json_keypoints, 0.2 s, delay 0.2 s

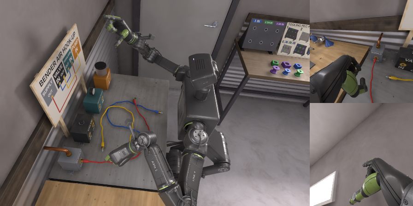R 476 -42 1482, 38 91 18, 38 -33 87, 72, tips 15 -12 123, 15 105 124, 6 44 74, -10 40 66, -22 39 60. L 418 305 1052, 31 -31 -90, -71 -70 0, 12, tips 17 -27 107, 17 -66 108, 6 -44 74, -10 -40 66, -22 -39 60. Base. Camera 276 686 1911, -2 -64 -76, -99 -7 9
{"right": {"points": [430.3, -150.5, 1460.4, 458.9, -26.6, 1441.9, 493.7, -56.8, 1521.2], "thumb": [15.1, -12.3, 123.0], "index": [15.4, 105.3, 123.8], "middle": [5.9, 43.5, 74.1], "ring": [-10.3, 40.1, 66.5], "little": [-21.6, 39.1, 59.9]}, "left": {"points": [381.6, 341.9, 1159.9, 406.8, 293.6, 1051.7, 429.9, 316.4, 1051.8], "thumb": [17.0, -27.4, 106.8], "index": [17.3, -66.2, 107.6], "middle": [6.4, -43.5, 73.7], "ring": [-10.0, -40.3, 65.9], "little": [-21.6, -38.8, 59.6]}, "base": [0.0, 0.0, 0.000]}

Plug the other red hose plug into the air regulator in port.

{"right": {"points": [425.9, -130.1, 1465.7, 450.2, -10.5, 1426.0, 459.4, -17.1, 1516.6], "thumb": [14.9, -12.0, 123.1], "index": [15.8, 105.6, 124.2], "middle": [5.9, 43.5, 74.0], "ring": [-10.4, 40.2, 67.1], "little": [-21.3, 39.2, 59.9]}, "left": {"points": [381.8, 341.8, 1160.1, 407.0, 293.5, 1052.0, 430.2, 316.3, 1052.1], "thumb": [17.1, -27.3, 106.8], "index": [17.2, -65.8, 107.3], "middle": [6.4, -43.6, 73.9], "ring": [-10.0, -40.3, 65.5], "little": [-21.0, -38.9, 59.0]}, "base": [0.2, 0.0, 0.000]}
